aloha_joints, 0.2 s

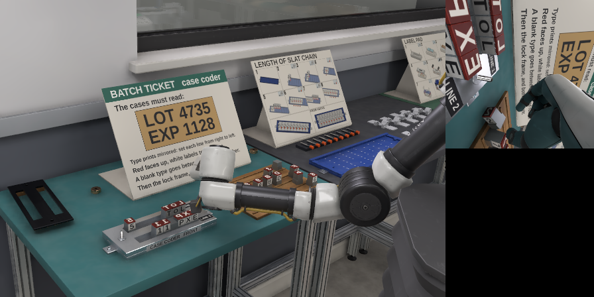R joints 28 0 62 -58 -76 19, 520 -389 62, -37 -67 -64, 88 -48 0, 16, tips 15 25 124, 15 69 125, 7 44 74, -10 40 66, -21 39 60. Torso joints 447. Base. Camera 335 744 637, 14 -91 -38, -98 -17 5
[0.488, 0.000, 1.074, -1.018, -1.331, 0.330, 0.17, 0.015, 0.025, 0.124, 0.015, 0.069, 0.125, 0.007, 0.044, 0.074, -0.010, 0.040, 0.066, -0.021, 0.039, 0.060, 0.447, 0.000, 0.000, 0.000]

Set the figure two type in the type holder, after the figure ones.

[0.495, -0.001, 1.038, -1.043, -1.331, 0.359, 0.18, 0.015, 0.025, 0.124, 0.015, 0.069, 0.125, 0.007, 0.044, 0.074, -0.010, 0.040, 0.065, -0.021, 0.039, 0.059, 0.447, 0.000, 0.000, 0.000]
